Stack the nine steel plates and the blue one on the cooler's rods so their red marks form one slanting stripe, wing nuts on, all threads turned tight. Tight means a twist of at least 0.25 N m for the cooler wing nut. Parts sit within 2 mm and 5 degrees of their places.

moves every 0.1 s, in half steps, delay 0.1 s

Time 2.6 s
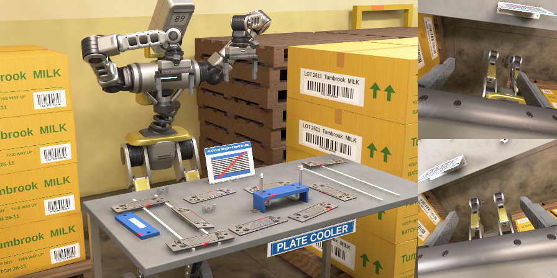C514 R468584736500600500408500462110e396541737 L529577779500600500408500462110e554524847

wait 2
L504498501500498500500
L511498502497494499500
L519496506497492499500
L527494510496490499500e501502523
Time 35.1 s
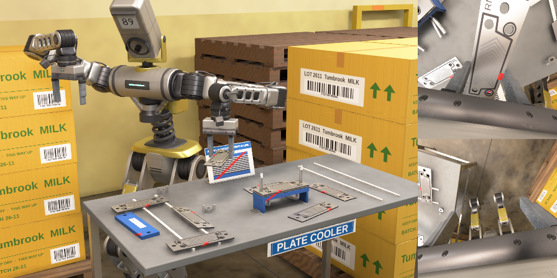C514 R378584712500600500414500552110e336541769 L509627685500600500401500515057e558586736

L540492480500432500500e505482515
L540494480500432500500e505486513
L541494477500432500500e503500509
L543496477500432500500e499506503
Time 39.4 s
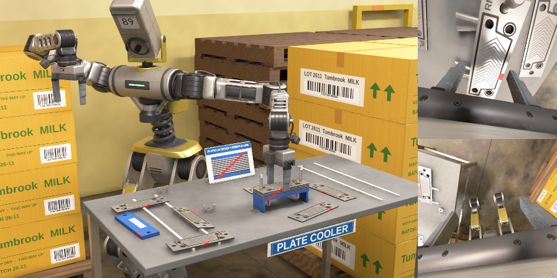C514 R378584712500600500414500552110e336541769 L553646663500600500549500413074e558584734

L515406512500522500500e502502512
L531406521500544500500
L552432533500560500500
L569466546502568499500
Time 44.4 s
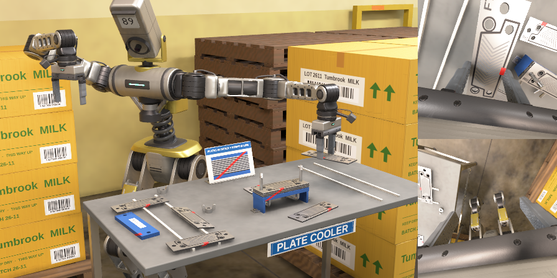C514 R378585712500600500414500552110e336541769 L593629690500600500440500420057e559581753

L423486448501430502500
L418494446501430502500
L418498446500428500500
L415500445498428501500
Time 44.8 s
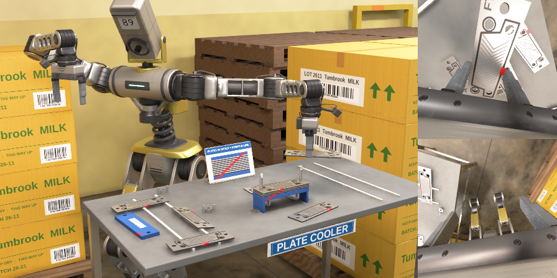C514 R378584712500600500414500552110e336541769 L576626678500600501489501401057e560581747

L415502443498430501500
L418506446500438500500e494508451
L429510453500448500500
L450516466498466501500
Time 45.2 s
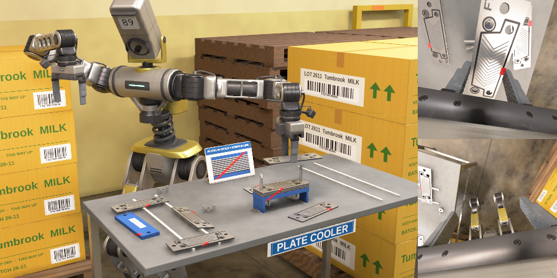C514 R378584712500600500414500552110e336541769 L558626666500600500537500407057e558581736

L473524482500482500500
L489518493
hold
hold
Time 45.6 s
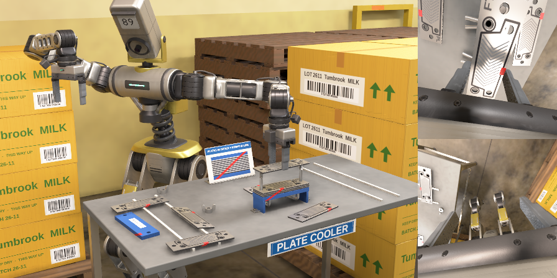C514 R378584712500600500414500552110e336541769 L553630662500600500549500413057e558581734

hold
L500504500
L500508500
L500512500
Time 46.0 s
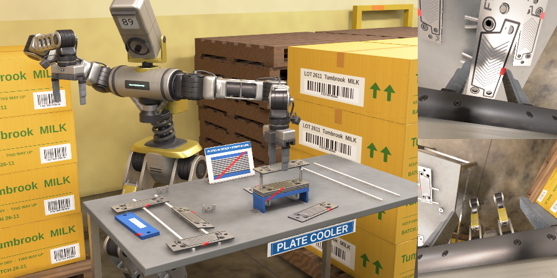C514 R378584712500600500414500552110e336541769 L553631662500600500549500413057e558581734

L500514500
L500518500
L500520500
L500520500
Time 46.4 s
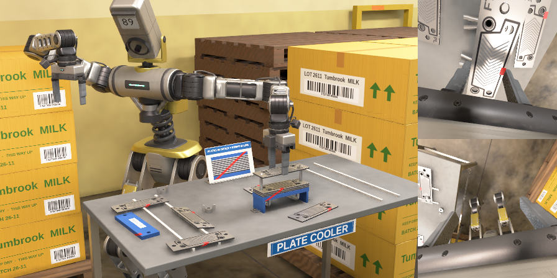C514 R378584712500600500414500552110e336541769 L553635662500600500549500413057e558581734

L500522500
L500534500
L500542500
L500534500
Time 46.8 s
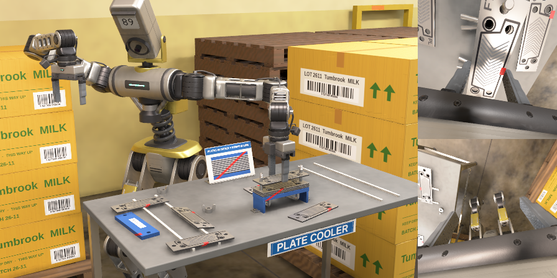C514 R378584712500600500414500552110e336541769 L553642662500600500549500413057e558581734

L500520500
L500512500
L500508500498500501517
L500504500
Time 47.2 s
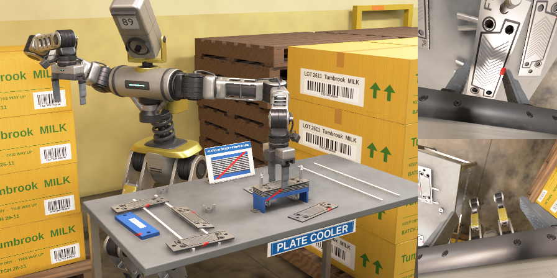C514 R378584712500600500414500552110e336541769 L553646662500600500549500413057e558581734

hold
hold
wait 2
L500462500
L500422500e501502502
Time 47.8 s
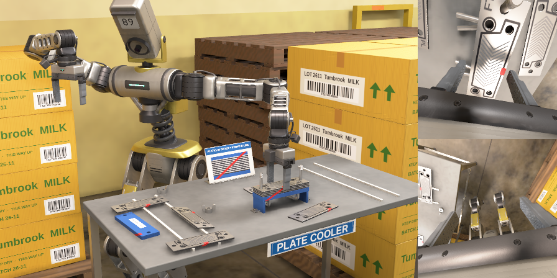C514 R378584712500600500414500552110e336541769 L553643662500600500549500413074e558581734

L500408500e500502500
L500416500e499498492
L500450500
L500484500
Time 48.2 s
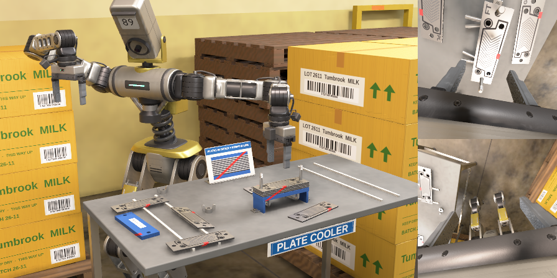C514 R378584712500600500414500552110e336541769 L553626663500600499549499413074e558581734

hold
hold
hold
B500500493
B500500480
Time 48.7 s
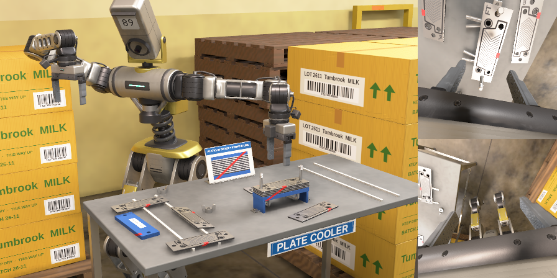C514 R378584712500600500414500552110e336541770 L553626662500600500548500413074e558581733

B500500465
L497500499 B500500453
R498500501 B500500443
B500500435
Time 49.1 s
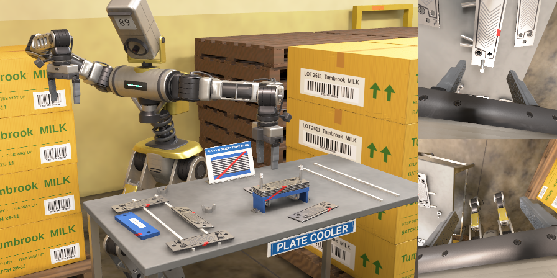C514 R369584720500600500421500561110e335541785 L537626650500600500538500407074e549581718

R499500503 L498500501 B500500430
B500500428
B500500429
B500500434
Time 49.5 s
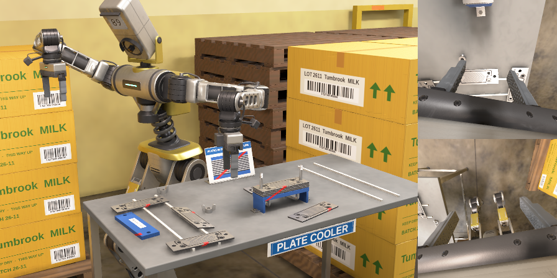C514 R356584738500600500436500577110e336541809 L505626633500600500517500401074e531581697

B500500441
B500500450
B500500461
R501500497 L502500499 B500500474
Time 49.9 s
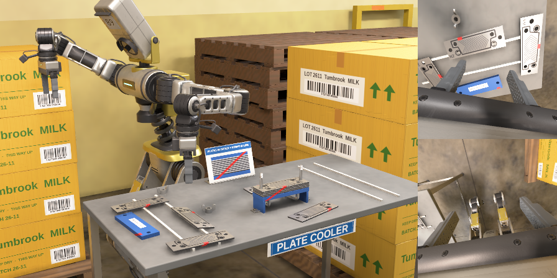C514 R349584754500600500450500587110e341541826 L477626625500600500500500400074e516581684

B500500488
R501500497 L504500501 B507500498
B521500501
B537500501
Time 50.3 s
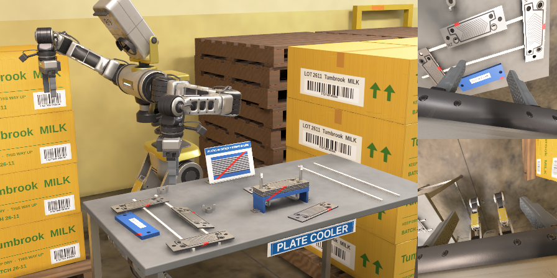C514 R347584756500600500453500588110e339541826 L471626624500600499497499400074e511581681

B546500500
B547500500
B539500500
B525500500
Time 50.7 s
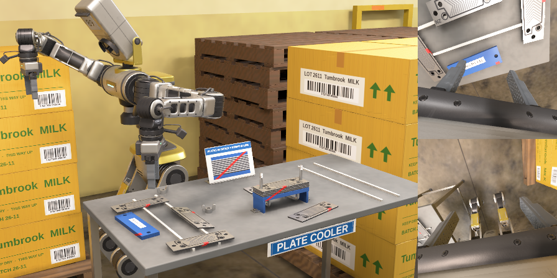C514 R329584746500600500453500588110e321541817 L453626614500600500497500400074e494581672

hold
L504498501
hold
hold
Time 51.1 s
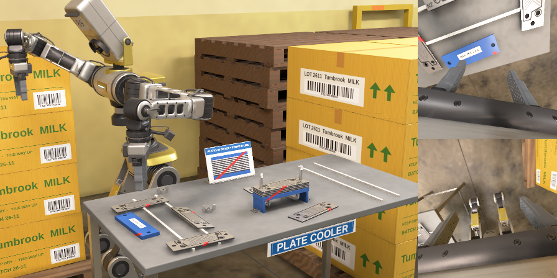C514 R326584745500600500453500588110e320541816 L450626612500600500497500400074e492581671

hold
hold
L523514488500494500500
L547530476500486500500
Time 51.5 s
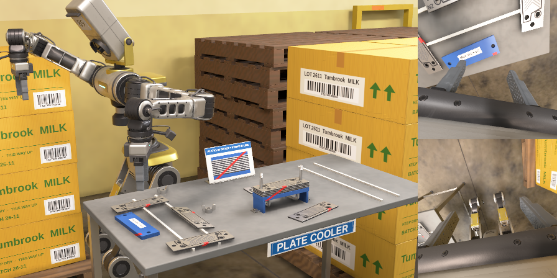C514 R326584745500600500453500588110e320541816 L451626612500600499497499400074e492581671

L562542466500480500500
L571546461500474500500
L575550459500470500500
L575550459500468500500
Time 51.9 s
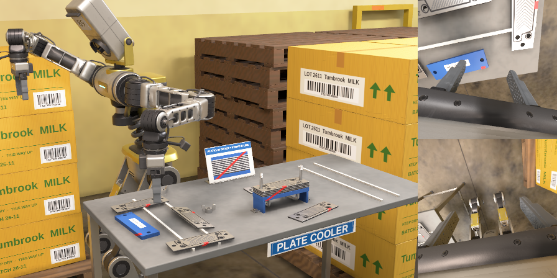C514 R326584745500600500453500588110e320541816 L465636604500600500514500401074e492581671

L573550460500470500500
L570550463499472498500
L560548467497476499500
L552542472498482501500
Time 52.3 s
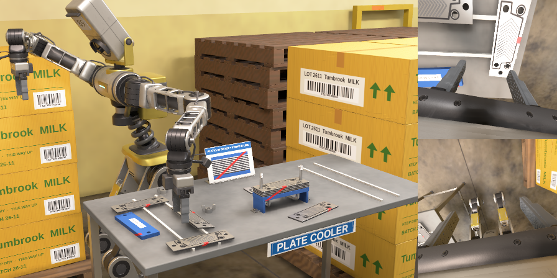C514 R326584745500600500453500588110e320541816 L481647596500600501536501407074e487582666

L535534479500488500500
L520526489499494498500
L509514495
hold
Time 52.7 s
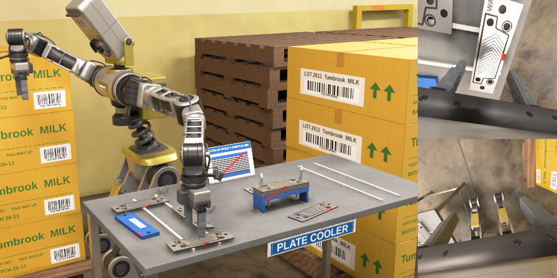C514 R326584745500600500453500588110e320541816 L488654592500600500543500410074e482583662

hold
hold
L500516500
L502530499
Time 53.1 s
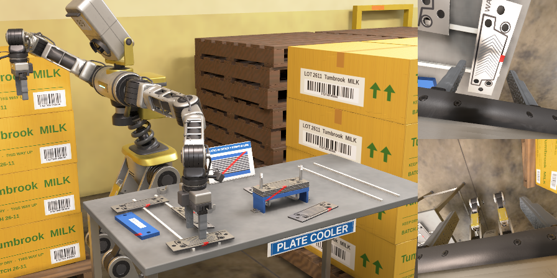C514 R326584745500600500453500588110e320541816 L488656592500600500543500410074e482583662

L500530500
L500522500e495514498
L500514500e496508499
L500508500e497502499
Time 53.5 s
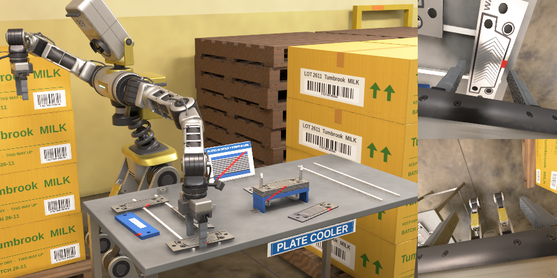C514 R326584745500600500453500588110e320541816 L488661592500600500543500410074e480585661

L500504500
hold
hold
L500500500500500500465
